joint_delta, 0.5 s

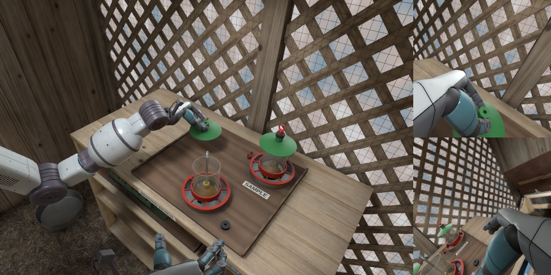R joints 61 58 -74 131 3 -47 141, 604 -46 225, 33 82 -47, 93 -37 0, 119, tips 21 -14 152, 30 130 154, 6 130 155. L joints 26 18 11 102 -10 -66 89, 770 507 146, 76 -13 -64, -17 -99 0, 11, tips 21 -33 153, 24 -75 154, 9 -54 81. Torso joints 554. Base. Camera 554 -372 823, 19 74 -64, 97 -24 2

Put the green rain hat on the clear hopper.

R501500500501500499500500t500500500i500500500m500500500 L522497461614538387456489t502482495i503517494m500499498 B500500500
